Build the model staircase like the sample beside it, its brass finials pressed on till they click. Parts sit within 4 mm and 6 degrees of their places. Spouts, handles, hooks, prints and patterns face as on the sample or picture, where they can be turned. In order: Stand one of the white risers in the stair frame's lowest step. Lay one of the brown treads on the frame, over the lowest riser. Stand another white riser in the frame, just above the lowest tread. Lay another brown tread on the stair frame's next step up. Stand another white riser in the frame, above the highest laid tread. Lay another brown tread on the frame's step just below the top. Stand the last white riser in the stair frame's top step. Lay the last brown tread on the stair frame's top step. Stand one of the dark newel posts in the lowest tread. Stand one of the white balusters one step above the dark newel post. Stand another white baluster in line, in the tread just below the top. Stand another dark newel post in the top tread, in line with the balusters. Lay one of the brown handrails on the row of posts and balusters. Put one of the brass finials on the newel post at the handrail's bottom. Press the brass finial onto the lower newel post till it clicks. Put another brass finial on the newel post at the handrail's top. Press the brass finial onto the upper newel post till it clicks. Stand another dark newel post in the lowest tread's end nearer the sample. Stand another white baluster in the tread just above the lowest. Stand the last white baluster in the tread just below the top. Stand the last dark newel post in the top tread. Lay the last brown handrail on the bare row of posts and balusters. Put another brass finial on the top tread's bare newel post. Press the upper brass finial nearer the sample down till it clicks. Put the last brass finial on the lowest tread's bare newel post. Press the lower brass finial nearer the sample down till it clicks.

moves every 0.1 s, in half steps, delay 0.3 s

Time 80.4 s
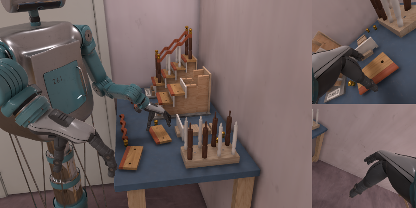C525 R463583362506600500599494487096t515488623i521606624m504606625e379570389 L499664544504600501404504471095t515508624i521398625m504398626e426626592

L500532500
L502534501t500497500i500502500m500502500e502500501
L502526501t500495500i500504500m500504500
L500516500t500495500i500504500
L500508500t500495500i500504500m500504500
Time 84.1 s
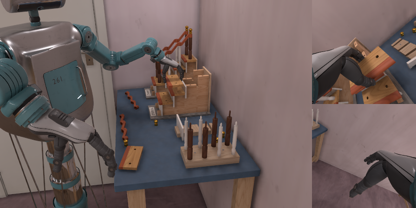C525 R463583362506600500599494487096t515488623i521606624m504606625e379570389 L523622601505600502401505486073t515496625i521408626m504407625e435600628

L546506529
L530512518
L515516507
L504516501
L500512500
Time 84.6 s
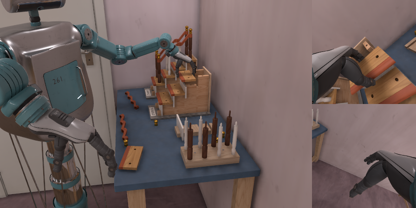C525 R463583362506600500599494487096t515488623i521606624m504606625e379570389 L540622614503600500401503488073t515496625i521408626m504407625e447593627

hold
hold
hold
hold
L498504499
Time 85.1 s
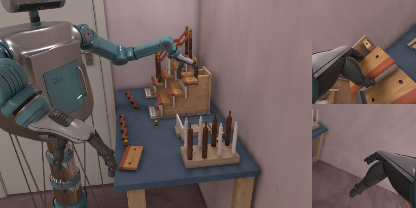C525 R463583362506600500599494487096t515488623i521606624m504606625e379570389 L542625615503600501401503488073t515496625i521408626m504407625e447594626

L497510497500500503500
L497514497
L500514500
L500514500
L500512500
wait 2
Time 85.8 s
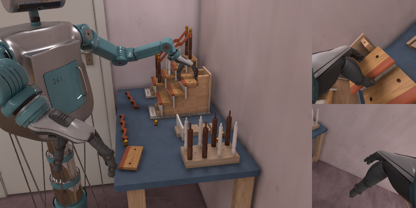C525 R463583362506600500599494487096t515488623i521606624m504606625e379570389 L542628615502600501401502488073t515496625i521408626m504407625e447595625

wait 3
L501502498t500488500i500508501m500504500
Lt499500500i500501500m500501500
L500502500t500501500i500499500m500499500
Lt500501500i500498500m500498500
Lt500501500i500498500m500497500
L500500500t500499500i500499500m500499500
L500492500t500507500i500495500m500494500
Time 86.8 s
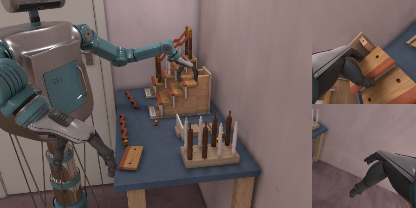C525 R463583362506600500599494487096t515488623i521606624m504606625e379570389 L542629615502600501401502488077t515498624i521407625m504406625e447595625

L500478500t500499500i500499500m500503500
L498456499t500491500i500509500m500509500
L498438493m500512500
L494432479t500489500i500511500m500512500
L489438461498500499500t500489500i500511500m500512500
L483462437t500489500i500511500m500512500
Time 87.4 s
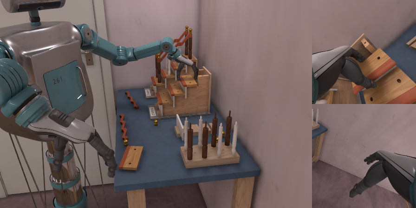C525 R463583362506600500599494487096t515488623i521606624m504606625e379570389 L542625615502600501401502488077t515498625i521405626m504407625e448594626

L478492418500498500500t500490500i500511500m500512500
L474518404500498500500t500491500i500512500m500512500
L473536400t500491500i500506500m500505500
L470550400t500497500i500506500m500505500
L470558406t500496500i500504500
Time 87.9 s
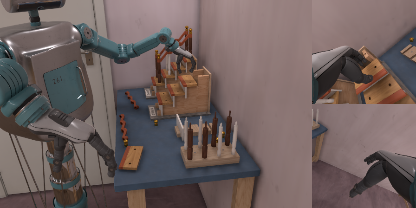C525 R463583362506600500599494487096t515488623i521606624m504606625e379570389 L538613602503600500401503488042t515481625i521423626m504425625e450592625

L473564408499500502500t501493498i500507498m500504499
L476570411t500498500i500502500m500501500
L481572412500500503500
L485574413499502504500
L488570419
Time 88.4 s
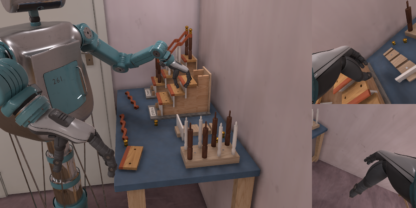C525 R463583362506600500599494487096t515488623i521606624m504606625e379570389 L531626577503600500401503487024t515473624i521434625m504434625e450603615

L490566428
L493556444500502500500
L496544462
L499532480500500500500
L500524494
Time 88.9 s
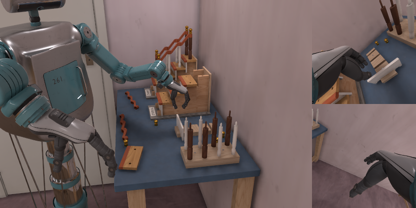C525 R463583362506600500599494487096t515488623i521606624m504606625e379570389 L527645555500600500401500488024t515473625i521434626m504434625e450613601

L500514500
hold
hold
hold
hold
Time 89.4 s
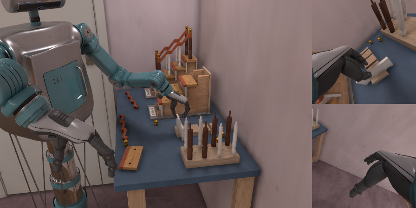C525 R463583362506600500599494487096t515488623i521606624m504606625e379570389 L526653549500600500401500488024t515473625i521434626m504434625e449615596

L499508502
L499520502
L498536499
L500544500t500497500i500504500m500503500e494504500
L500538500t500495500i500506500m500505500
L502526501t500495500i500507500m500506500
L500514500t500495500i500507500m500506500
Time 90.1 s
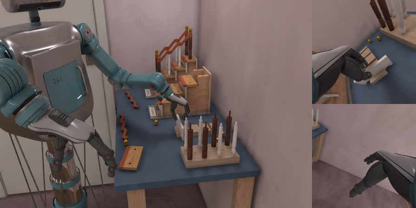C525 R463583362506600500599494487096t515488623i521606624m504606625e379570389 L526657549500600500401500488024t515473625i521434626m504434625e447616596

Lt500495500i500507500m500506500
Lt500495500i500507500m500506500
Lt500495500i500507500m500506500
Lt500499500i500502499m500506500
Lt500494498i500506498m500502499
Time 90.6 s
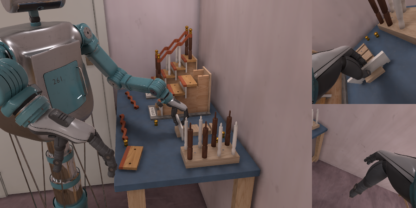C525 R463583362506600500599494487096t515488623i521606624m504606625e379570389 L526663549500600500401500488009t515466625i521443626m504442626e447617596

Lt501487496i500508497m500502498
Lt502481493i499510496m501503497
Lt502480493i499510496
Li499509496
L497498500t502482493i499510495
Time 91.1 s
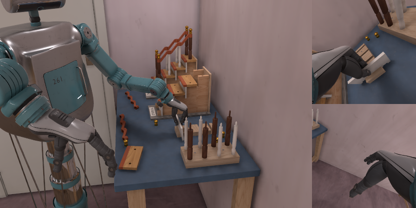C525 R463583362506600500599494487096t515488623i521606624m504606625e379570389 L526663550500600500401500488004t515466625i521448626m504446625e447617596

L497490500i499510495
L500480500
L500458500
L500438503
L502418513
L504404522499502502500i499508496
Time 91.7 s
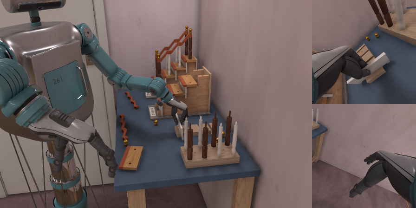C525 R463583362506600500599494487096t515488623i521606624m504606625e379570389 L526661549500600500401500488004t515466625i521448626m505446625e447617596

L507400541
L510404556
L509410569499500502500
L506416576e511456554
L502420581499500502500t505481494i500507496
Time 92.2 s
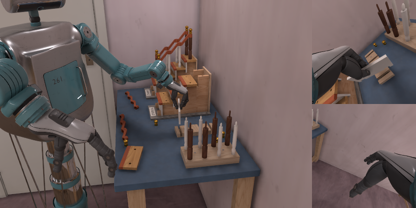C525 R463583362506600500599494487096t515488623i521606624m504606625e379570389 L527639554500600499401500489004t514466624i521449626m505445625e451612601

L502422584
L508430586
L518442592i499512495m500505497
L531460598
L546476600503498500500
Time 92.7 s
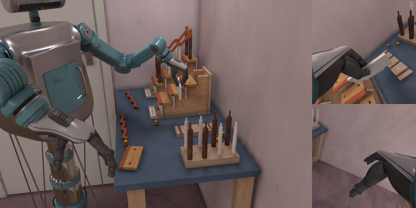C525 R463583362506600500599494487096t515488623i521606624m504606625e379570389 L528617574500600498401499489004t515464624i521446626m505445625e453601614

L557492597
L562502590
L563510580
L556514567503500497500
L543516548
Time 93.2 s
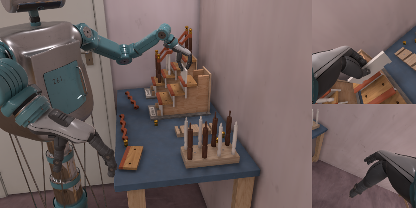C525 R463583362506600500599494487096t515488623i521606624m504606625e379570389 L538608600499600499401499489003t516463624i522446626m505444625e454591623

L531516532
L519518514
L512516505
L506512500
hold
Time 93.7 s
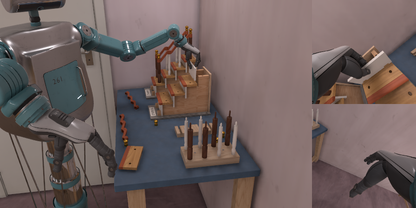C525 R463583362506600500599494487096t515488623i521606624m504606625e379570389 L551611616500600500401500489003t516463624i522446626m505444625e459587621

hold
hold
hold
L504504501500498500500
L510508501501494498500
L510512501
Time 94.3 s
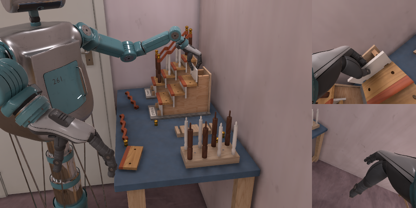C525 R463583362506600500599494487096t515488623i521606624m504606625e379570389 L552613616500600500401501489003t516463624i522446626m505444625e459587620

L507514501501496498500
L503518500501498498500
L500524500
L500526500
L500528500
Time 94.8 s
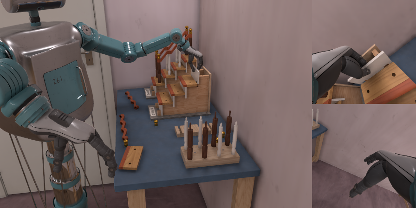C525 R463583362506600500599494487096t515488623i521606624m504606625e379570389 L554616617501600501401501485003t516463624i522446626m505445625e460588619

L500526500
L499520502
L499510502
Lt503484494i497514494m500505498
hold
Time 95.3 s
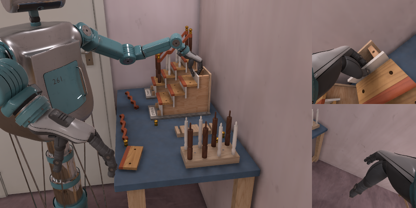C525 R463583362506600500599494487096t515488623i521606624m504606625e379570389 L554623616502600501401502485003t516464624i522446626m505445625e459591618

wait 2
L500502500t503488496i500510496m500504498
Lt501496499i500503499m500501500
Lt500501500i500499500m500499500
Lt500501500i500499500m500498500
L500502500t500502500i500498500m500498500
L500500500t500499500i500501500m500500499
L500492500t500503500i500497500m500497500
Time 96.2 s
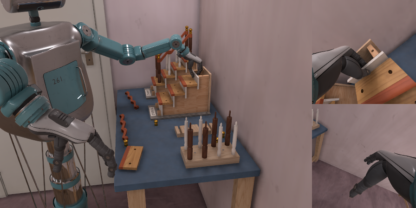C525 R463583362506600500599494487096t515488623i521606624m504606625e379570389 L554624617502600501401502485007t515465624i520444626m504443625e458591618

L500480500t500507500i500490499m500492500
L498464499t500508500i501491499
L497454495t500501500i501497499m500499500
L487450478t500503500i501496500m500497500
L474454459t500508500i501492500m500492500
L459460438502500501500t500514500i500486500m500485500
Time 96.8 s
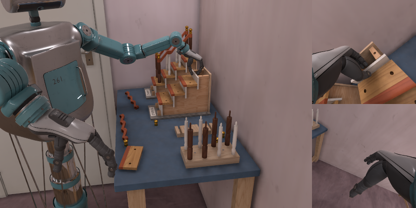C525 R463583362506600500599494487096t515488623i521606624m504606625e379570389 L554618616502600501401502485021t515472624i520436625m504436625e459590619

L450466420500502503500t500518500i500483500m500482500
L445474410502502504500t500519500i500482500m500482500
L443482406502502504500t500519500i500482500m500482500
L440488404500504506500t500519500i500482500m500482500
L440494404500506506500i500487500m500486500
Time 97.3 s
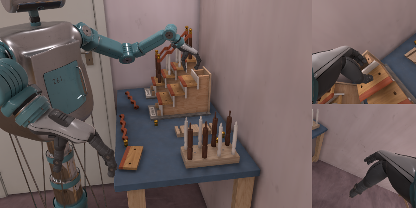C525 R463583362506600500599494487096t515488623i521606624m504606625e379570389 L544607601501600502401501486051t515486625i521421625m504420625e458590620

L443498403500506506500i500492500
L443502403500506506500
L443508403500506506500
L443514403500506503500e514512465
L442520405500506503500e517496480
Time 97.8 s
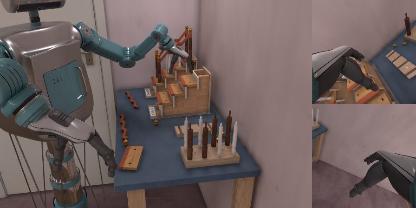C525 R463583362506600500599494487096t515488623i521606624m504606625e379570389 L529605576498600504401498490095t515508624i521398625m504399625e459594615

L442526408500506503500e520486489
L442536411499506502500e517498477
L443542413497506500500e507520461
L443546416497508500500
L444550418497508500500
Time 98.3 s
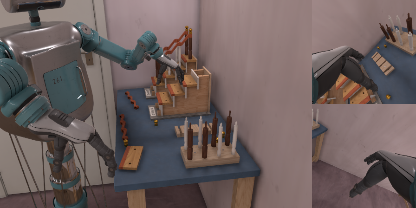C525 R463583362506600500599494487096t515488623i521606624m504606625e379570389 L513610551496600505400496495095t515508624i521398626m504398625e464596607

L442554421497508500500
L442558423497508497500
L439558426497508495500
L438560428495510496500
L438562431497510497500
